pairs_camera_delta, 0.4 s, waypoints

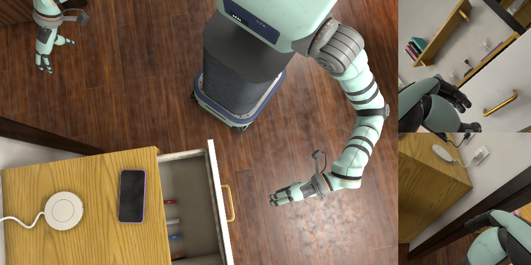R -383 -211 826, 0 16 99, -59 80 -13, 81, tips 13 -10 103, 18 89 104, 3 90 105. L 227 186 888, -59 31 74, 68 -29 67, 25, tips 13 -21 104, 18 -58 105, 4 -60 105. Camera 1056, 0 -16 -99

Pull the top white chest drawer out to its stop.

R: position x=+0 y=+0 z=+0 rotation rx=-0.1 ry=+0.0 rz=+0.0 | L: position x=-82 y=+25 z=+43 rotation rx=-12.2 ry=-17.0 rz=+17.9 grip=+6 thumb thumb_x=-1 thumb_y=+4 thumb_z=+0 index index_x=+0 index_y=-3 index_z=+0 middle middle_x=+0 middle_y=-2 middle_z=+0
